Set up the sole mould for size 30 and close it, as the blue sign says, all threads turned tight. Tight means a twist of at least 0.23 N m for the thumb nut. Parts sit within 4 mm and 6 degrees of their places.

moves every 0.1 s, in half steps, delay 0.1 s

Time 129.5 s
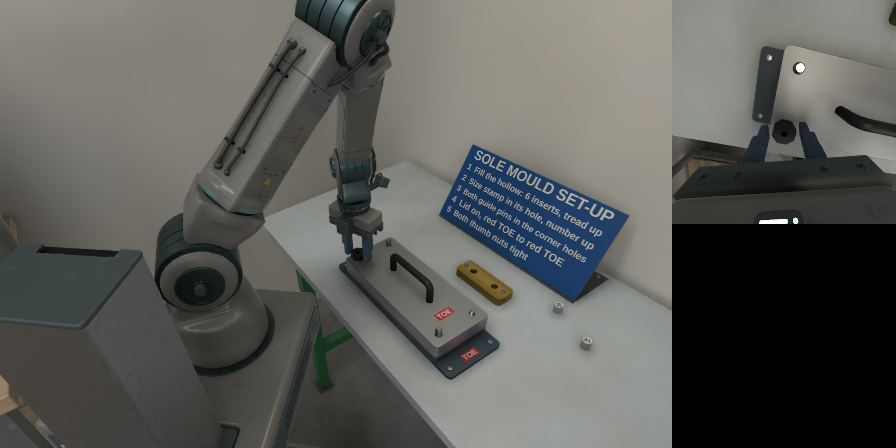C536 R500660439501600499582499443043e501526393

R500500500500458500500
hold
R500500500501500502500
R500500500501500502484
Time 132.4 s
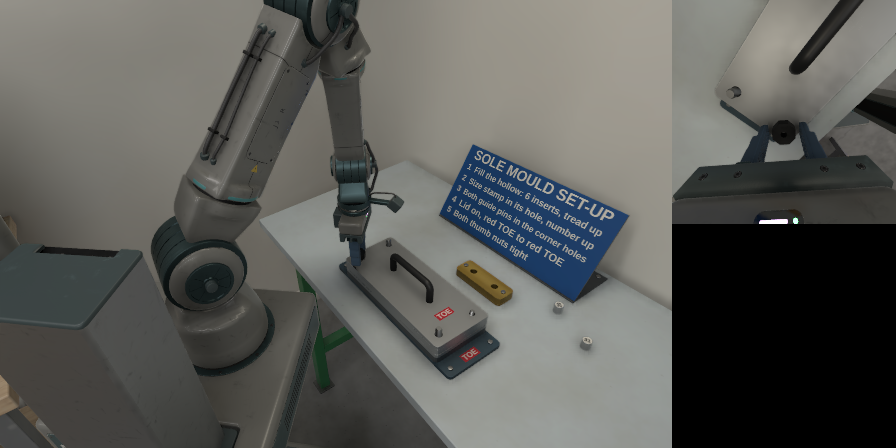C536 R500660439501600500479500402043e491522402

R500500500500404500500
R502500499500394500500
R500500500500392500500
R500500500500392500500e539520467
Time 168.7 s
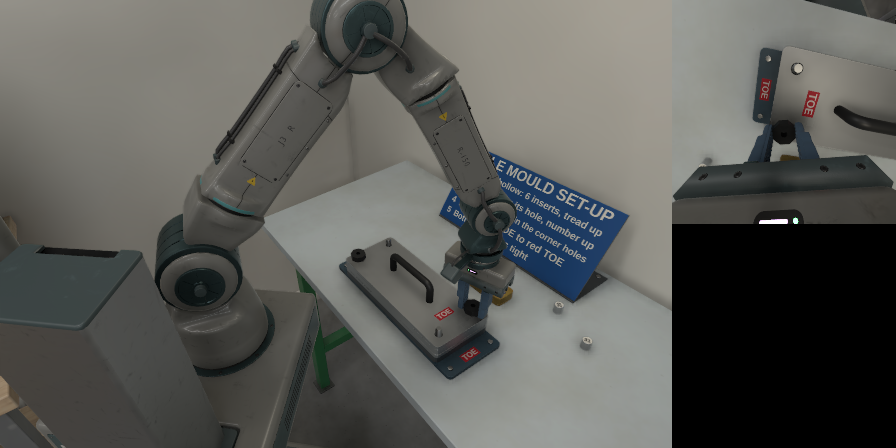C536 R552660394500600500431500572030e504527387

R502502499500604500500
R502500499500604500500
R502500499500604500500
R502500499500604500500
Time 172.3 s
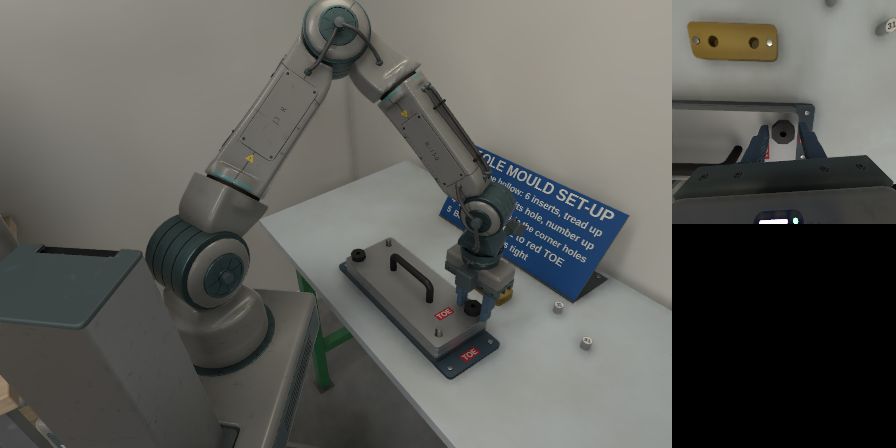C536 R552660395500600500571500430042e496540424

R500500500500394500500
R500500500500394500500
R498500501500392500500
R500500500500392500500
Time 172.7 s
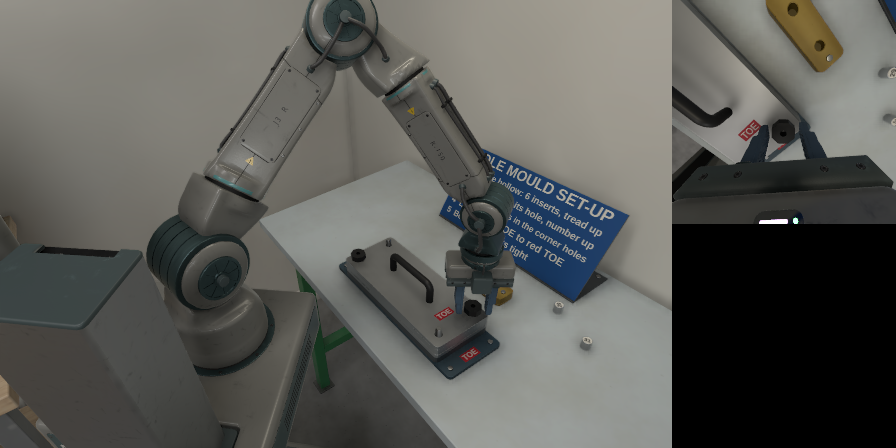C536 R552660395500600500600500500042e498535415

R499498498500394500500
R500498500501394502500
R500500500500392500500
R500500500500392500500
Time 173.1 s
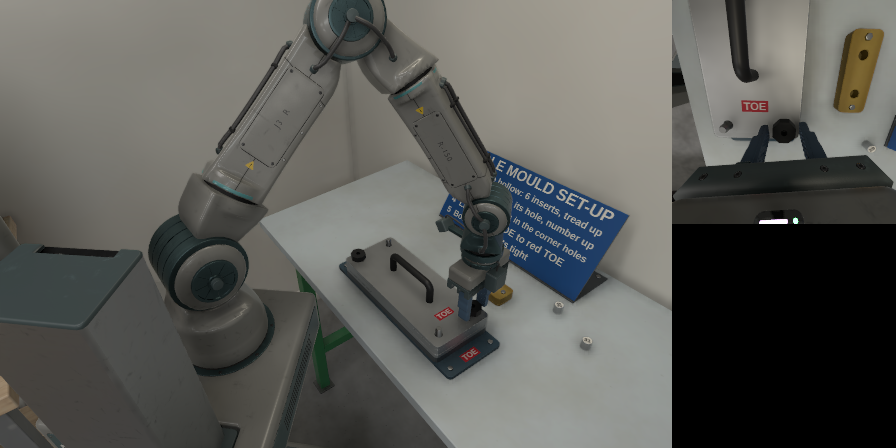C536 R552660395500600500571500571042e500531406

R500500500500394500500
R500500500500394500500
R500500500500392500500
R498500501500392500500
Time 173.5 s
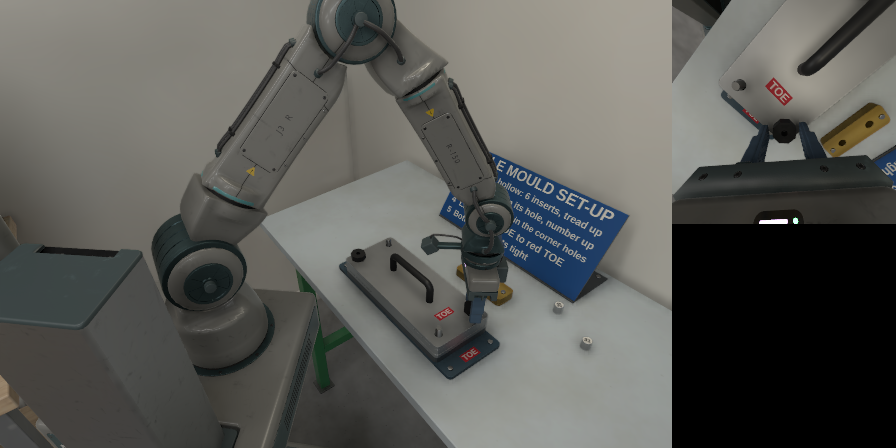C536 R552660394500600500500500600042e502529398

R500500500500394500500
R500500500500394500500
R500500500500394500500
R499500498500394500500
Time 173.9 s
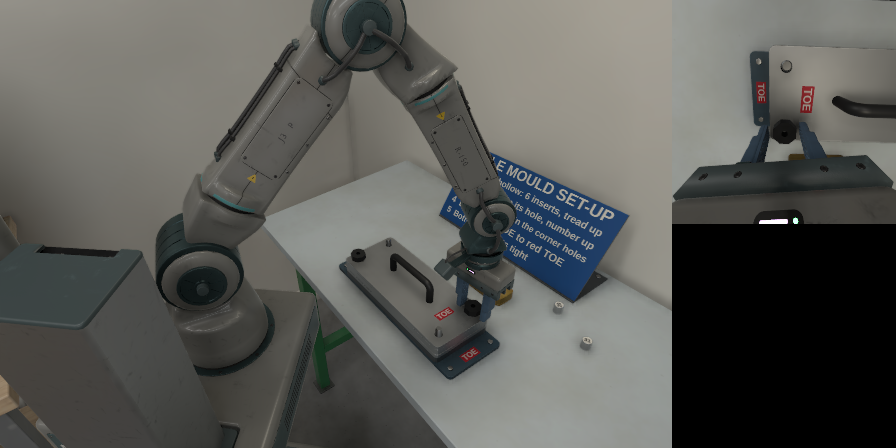C536 R552660394500600500429500571042e504528390

R499500498500392500500
R500500500500392500500
R498500501500394500500
R498500501500394500500
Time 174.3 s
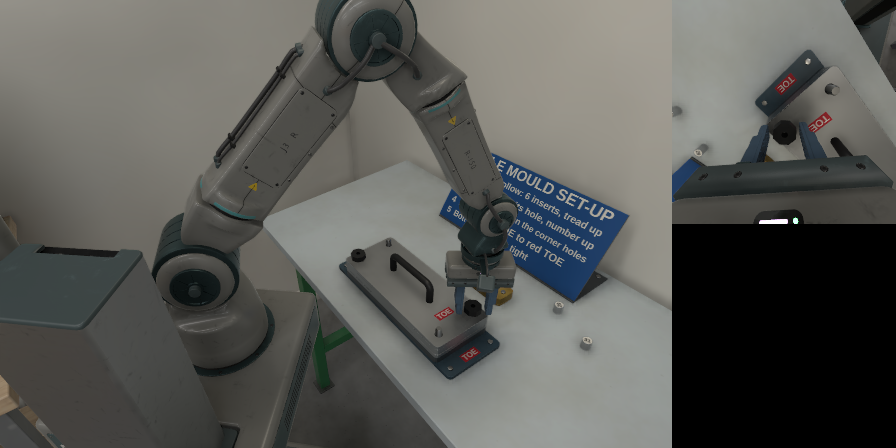C536 R552660394500600500400500500042e506527381

R500500500500394500500
R500500500500394500500
R500500500500394500500
R500500500500392500500
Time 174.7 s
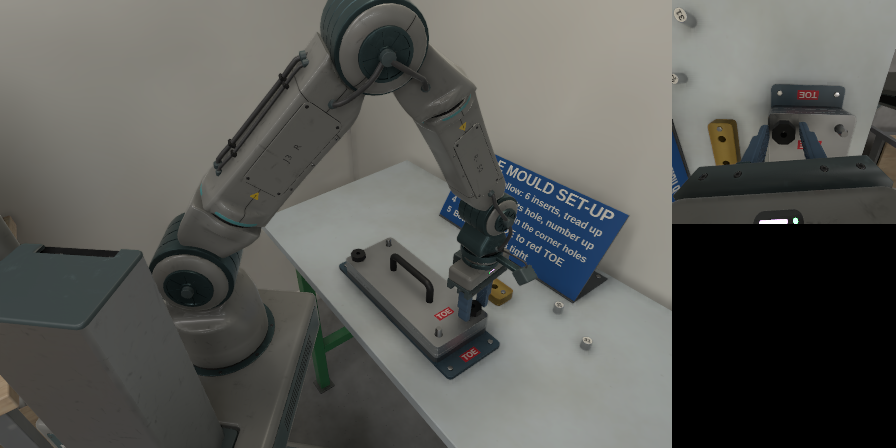C536 R552660394500600499429499430042e507528373

R500500500500392500500
R500500500500394500500
R500500500500394500500
R500500500500394500500
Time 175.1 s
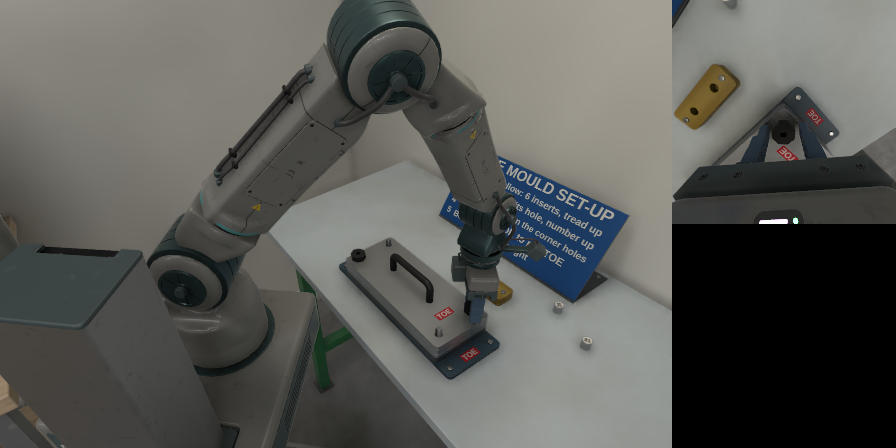C536 R552660394500600499500499400042e509530365

R498500501501400502500e509518450
R498500501501436502500
R502500499502476499500
hold
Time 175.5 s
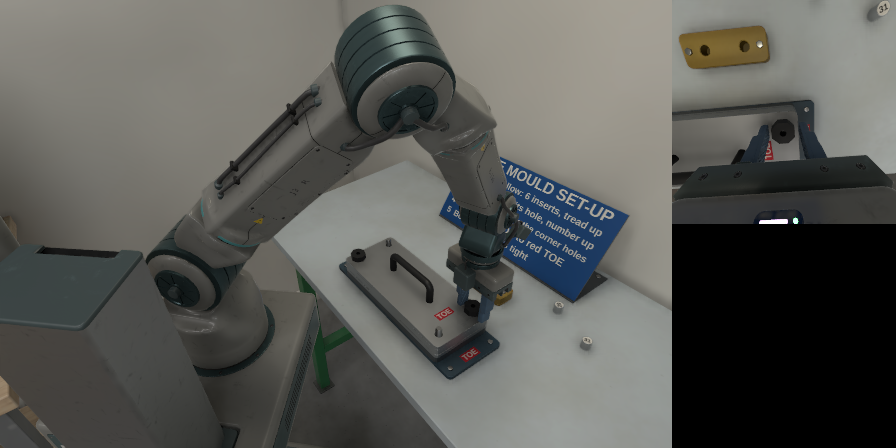C536 R552660394500600499553499415042e511533356

R498500501500502500484
hold
hold
hold
R500500500500500500495
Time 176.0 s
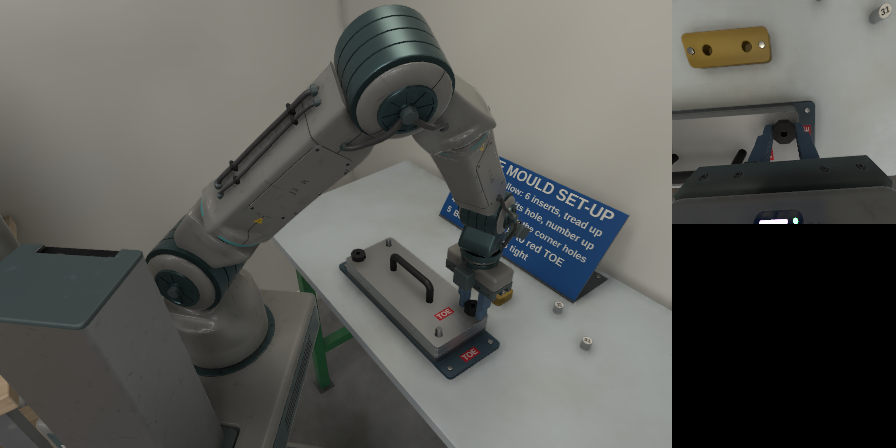C536 R552660394500600500554500416030e511533356

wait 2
R500500500500544500500
R499500498500588500500
R499500498500606500500
R499500498500606500500
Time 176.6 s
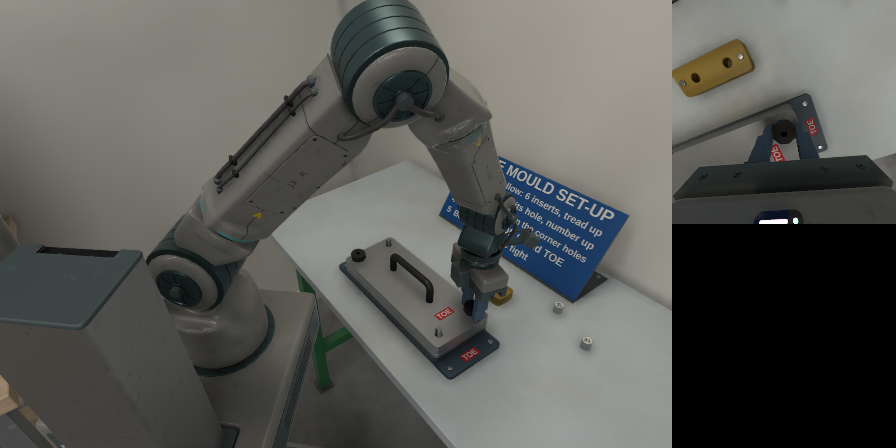C536 R552660394500600500517500401030e510532360

R499500498498608501500
R499500498498608501500
R499500498500608500500
R499500498500606500500
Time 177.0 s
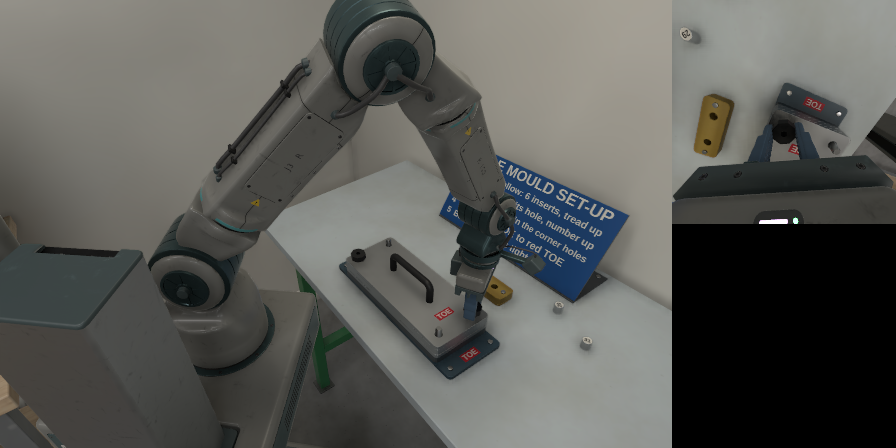C536 R552660394500600500442500418030e508529368

R499500498500606500500
R499500498500602500500
R499500498500578500500
R499500498500552500500
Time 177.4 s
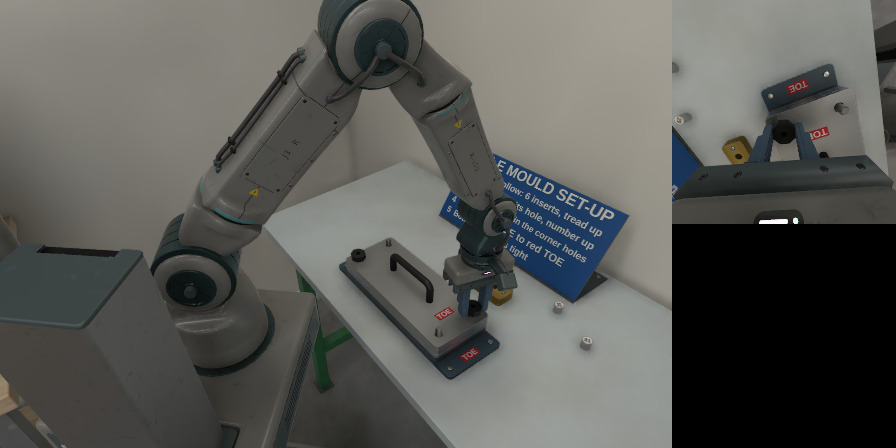C536 R552660394500600500402500479030e507528377

R499500498500538500500
R499500498500536500500
R499500498500536500500
R499500498500540500500
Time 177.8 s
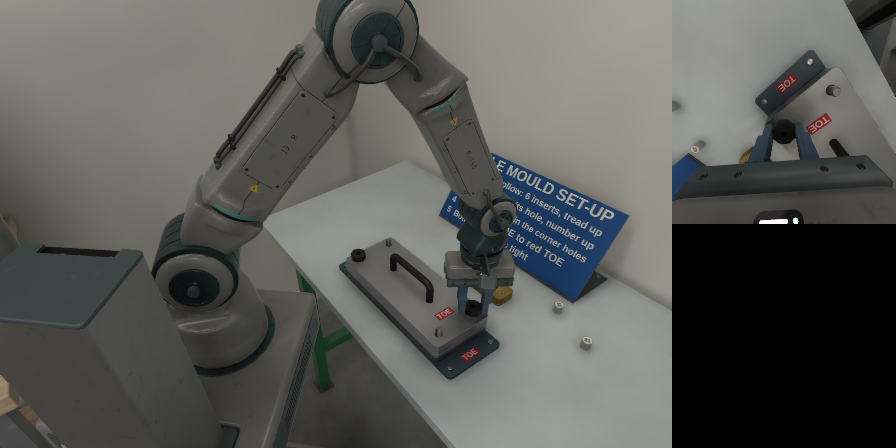C536 R552660394500600500400500509030e506527380

R499500498500564500500
R499500498500590500500
R499500498500604500500
R499500498500606500500
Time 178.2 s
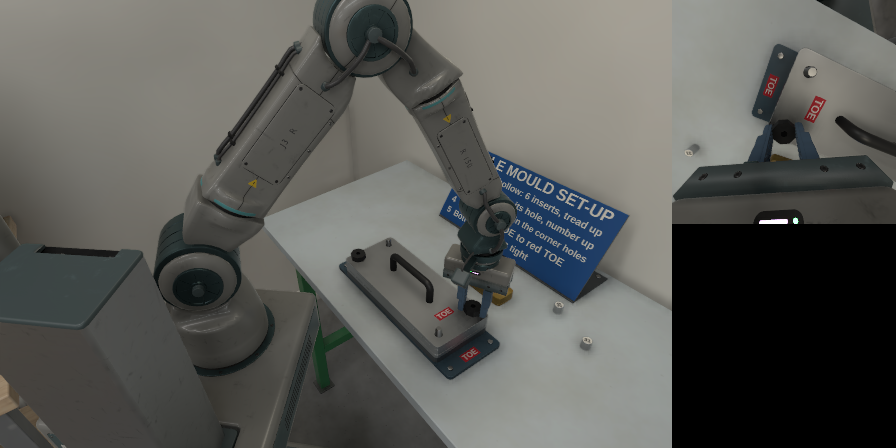C536 R552660394500600500418500558030e505527385

R499500498500606500500
R499500498500606500500
R499500498500608500500
R499500498500608500500e493506532
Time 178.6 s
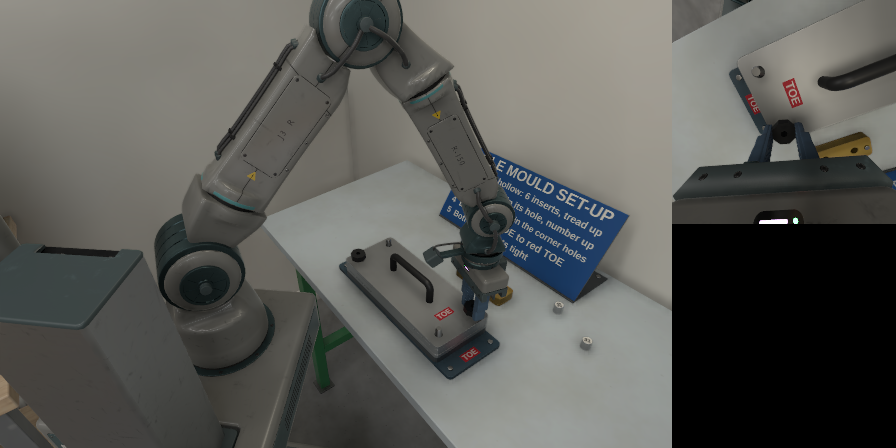C536 R552660395500600500482500598030e503528393

R499500498500606500500
R499500498500606500500
R499500498500608500500
R499500498500608500500
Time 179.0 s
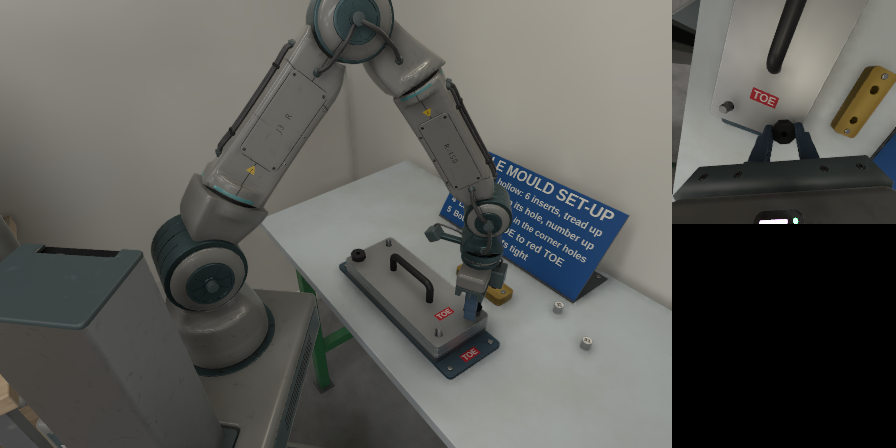C536 R552660395500600500557500582030e501529400

R501500497500606500500
R501500497500606500500
R502498499500608500500
R502498499500608500500
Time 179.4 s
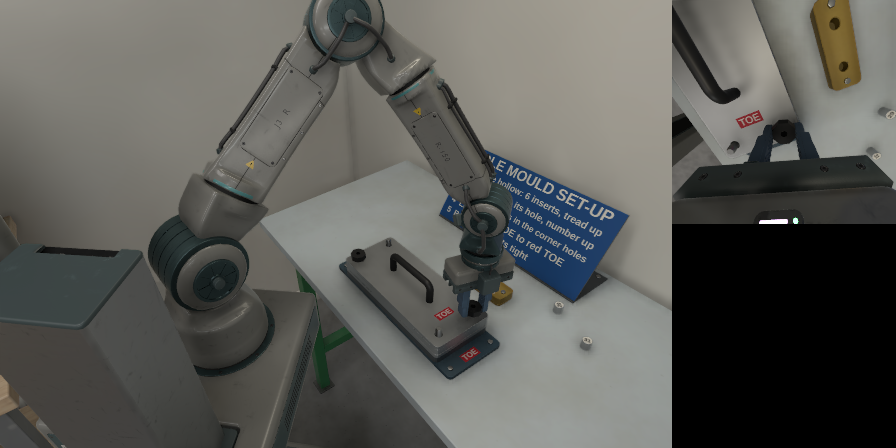C536 R552661395500600500596500528030e499532409

R502498499500606500500
R502498499500606500500
R502498499500608500500
R502498499500608500500
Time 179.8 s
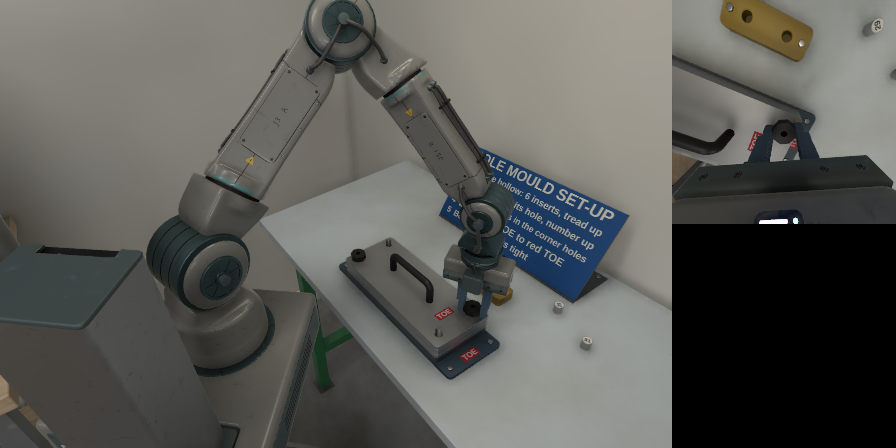C536 R552661395500600500582500443030e497536418

R502498499500608500500
R501498497500606500500
R501498497500606500500
R501498497500600500500
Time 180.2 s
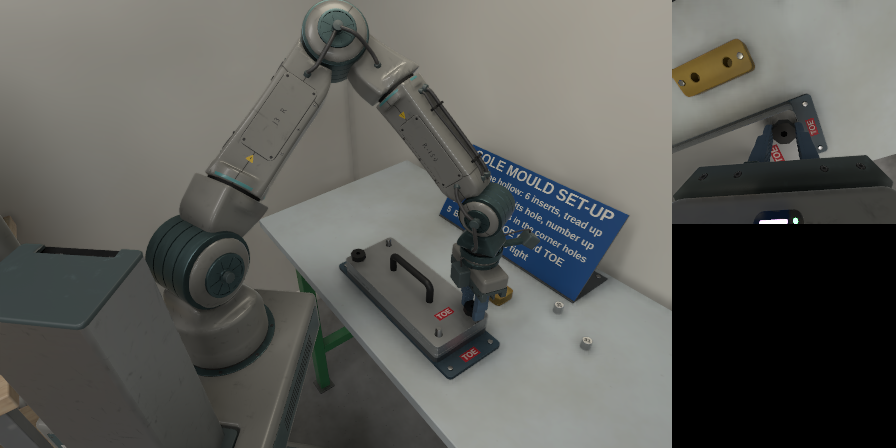C536 R552661395500600500519500402030e495542426

R502498499500564500500
R502498499500524500500
R502498499500504500500
hold
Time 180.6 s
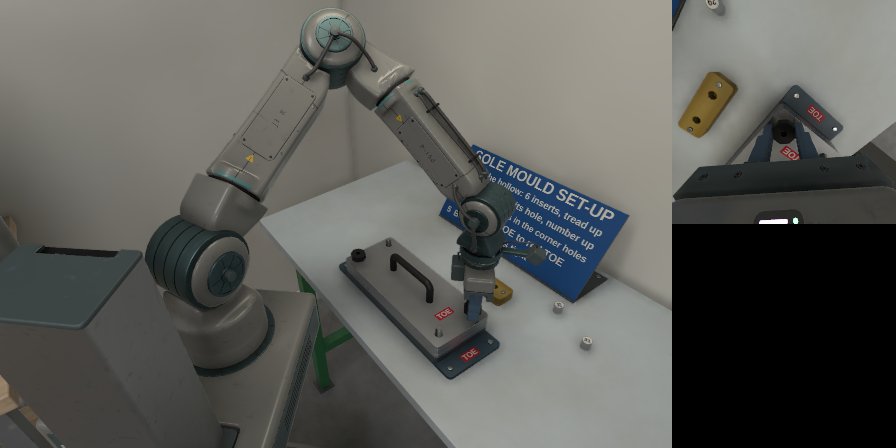C536 R552661395500600500480500402030e494546431

R500500500
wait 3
R500500500500500500512
hold
R501498497
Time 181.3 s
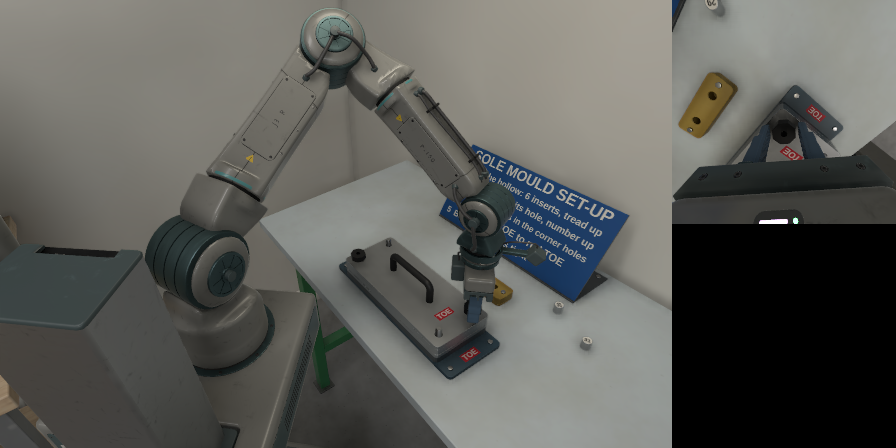C536 R552661395500600500479500402042e494546431

hold
R500500500500496500500
R500500500500464500500
R500500500500422500500
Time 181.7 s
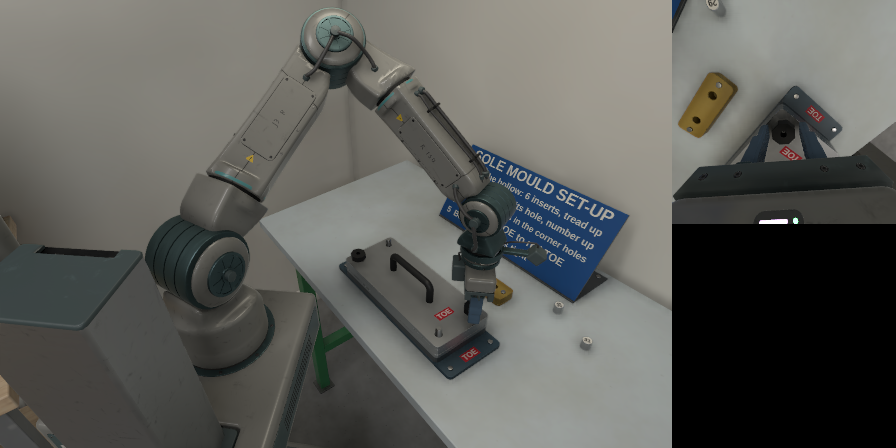C536 R552661395500600500483500401042e494546430

R500500500500398500500
R500500500500394500500
R500500500500394500500
R500500500500392500500
